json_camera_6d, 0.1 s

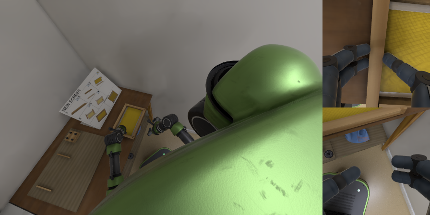R -69 134 809, -37 -1 93, 54 -82 21, 40, tips 0 -29 130, 12 28 130, -12 28 131. L -313 214 861, -24 39 89, 30 -84 45, 16, tips 0 17 145, 12 -17 146, -12 -16 146. Base. Head -37 62. Camera 1688, 0 -47 -88
{"right": {"position": [-0.069, 0.134, 0.809], "rotation": [-0.757, -0.577, -0.307, 0.537, -0.817, 0.210], "gripper": 0.040, "thumb": [0.000, -0.029, 0.130], "index": [0.012, 0.028, 0.130], "middle": [-0.012, 0.028, 0.131]}, "left": {"position": [-0.313, 0.214, 0.861], "rotation": [-0.925, -0.370, -0.086, 0.295, -0.842, 0.452], "gripper": 0.016, "thumb": [0.000, 0.017, 0.145], "index": [0.012, -0.017, 0.146], "middle": [-0.012, -0.016, 0.146]}, "base": [0.000, 0.000, 0.000], "head": [-0.644, 1.081]}

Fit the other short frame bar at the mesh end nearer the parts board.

{"right": {"position": [-0.069, 0.134, 0.809], "rotation": [-0.757, -0.577, -0.307, 0.537, -0.817, 0.210], "gripper": 0.040, "thumb": [0.000, -0.029, 0.130], "index": [0.012, 0.027, 0.130], "middle": [-0.012, 0.028, 0.131]}, "left": {"position": [-0.313, 0.215, 0.863], "rotation": [-0.929, -0.363, -0.070, 0.295, -0.842, 0.451], "gripper": 0.001, "thumb": [0.000, 0.012, 0.144], "index": [0.012, -0.012, 0.145], "middle": [-0.012, -0.011, 0.145]}, "base": [0.000, 0.000, 0.000], "head": [-0.644, 1.081]}
